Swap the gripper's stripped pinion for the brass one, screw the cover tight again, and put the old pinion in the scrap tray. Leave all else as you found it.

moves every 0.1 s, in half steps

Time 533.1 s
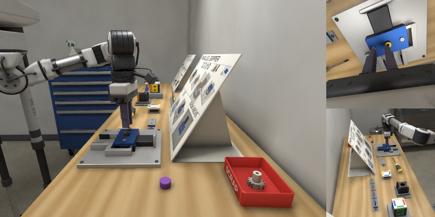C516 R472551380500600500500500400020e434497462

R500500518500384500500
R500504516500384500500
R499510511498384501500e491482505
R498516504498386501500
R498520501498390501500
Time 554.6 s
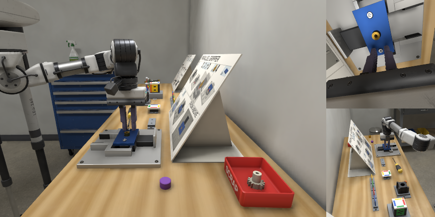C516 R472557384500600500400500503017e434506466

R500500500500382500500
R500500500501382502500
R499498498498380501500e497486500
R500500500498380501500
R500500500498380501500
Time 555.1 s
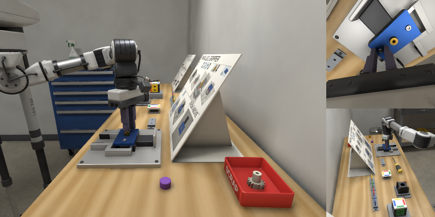C516 R472557384500600500451500413017e434501465

R500500500500380500500
R500500500500382500500
R500500500498382501500
R500498500498380501500
R500500500500380503500
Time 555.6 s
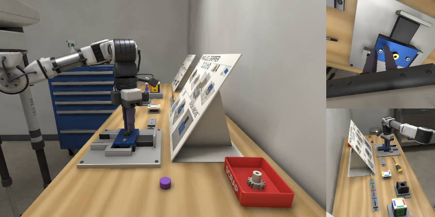C516 R472557384500600500554500416017e432495465

R500500500500380503500e495478494
R502500499500380500500
R499500498500384500500
R499498498500420500500
hold
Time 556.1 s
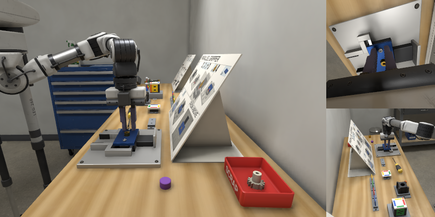C516 R472556384500600500600500502017e430488463

R500500500500494500500
hold
R500500500
R500500500500500500482
hold
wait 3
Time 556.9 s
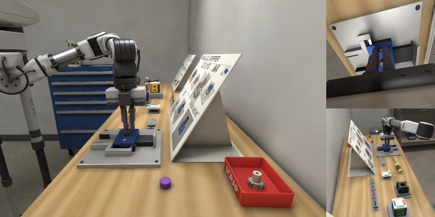C516 R472556384500600500600500502009e430487463

hold
R500500500500504500500
R500500500500540500500
R500500500500586500500
R501500502500612500500
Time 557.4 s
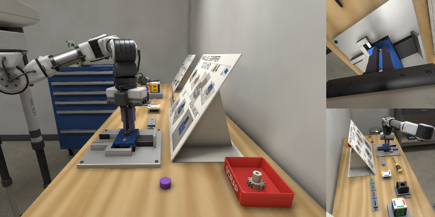C516 R472556384500600500596500472009e431490464

R501500502500618500500e509536508
R501500502500618497500
R503500500500618497500
R503500500500620497500
R503500500500620500500
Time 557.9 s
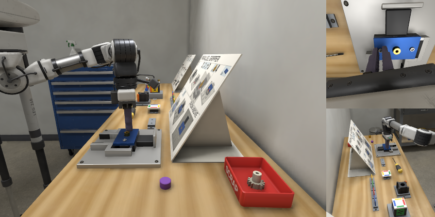C516 R472557384500600500509500400009e433497465

R503500500502620499500
R503500500500618497500
R503500500499618498500
R503500500499620498500
R503500500500620497500
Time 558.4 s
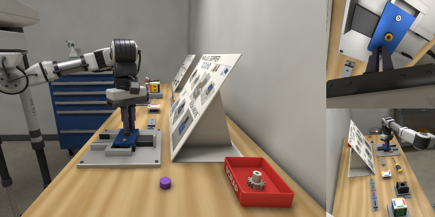C516 R472557384499600500423500437009e434503465

R502500499500620497500
R502500499500620497500
R502500499502620499500
R502500499502618499500e504522499
R502500499500618500500
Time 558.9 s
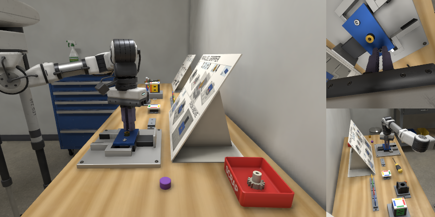C516 R472557384500600501413500549009e435508465

R500500500499620498500
R500500500499620498500
R500500500502620499500
R500500500502620499500
R500500500502620499500
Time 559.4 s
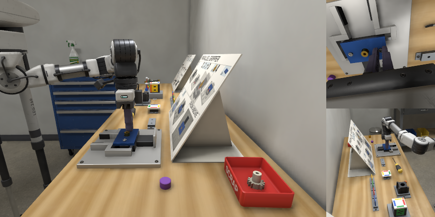C516 R472557384500600500504500600009e435511465

R500500500502618499500
R501500502502618499500
R501500502502616499500
R501500502500580500500
R501500502500534500500
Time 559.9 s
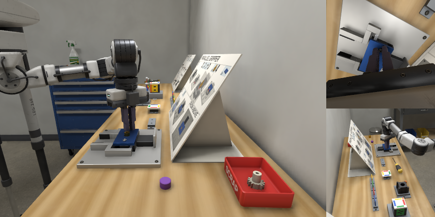C516 R472557383500600500580501560009e436513465

hold
hold
R501500502502500499510
R501500502502500499508
hold
hold
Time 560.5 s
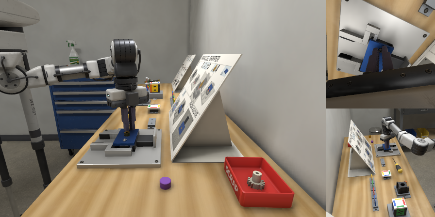C516 R472557383500600500581500558009e436513465

hold
hold
R500500500500496500500
R500500500500460500500
R500500500498414501500e500500500
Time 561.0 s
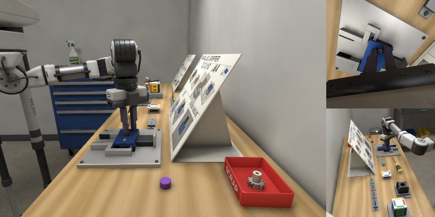C516 R472557384500600500579500562017e436513465

R500500500498388501500
R500502500498382501500
R498500501500380500500
R498500501500380500500
R500500500498380501500
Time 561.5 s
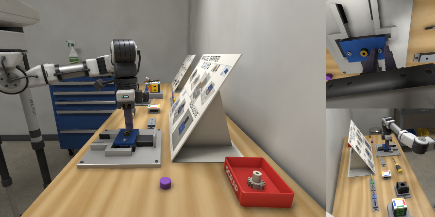C516 R472557384500600500488500599017e435510465

R499500498498380501500
R500500500498380501500e498494501
R500500500498382501500
R502500499498382501500
R500500500498380501500
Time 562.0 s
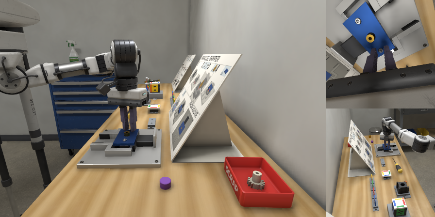C516 R472557384500600500403500525017e435507466

R499500498498380501500
R500500500500380503500
R500500500501380502500
R500500500500382500500e497486500
R499500498500382500500
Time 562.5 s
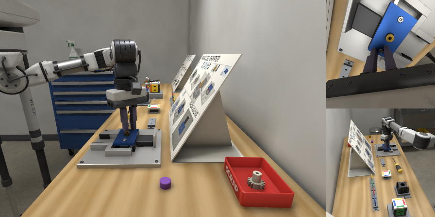C516 R472557384500600500433500426017e434503465

R500500500498380501500
R500500500498380501500
R500500500500380500500
R500500500500380500500
R499500498498382501500
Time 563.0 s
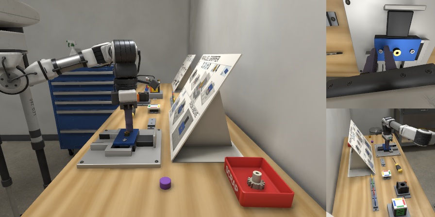C516 R472557384500600500535500406017e432497465

R500500500498382501500e496482498
R500500500498380501500
R500500500500380500500
R500500500501384502500
R499500498498420501500
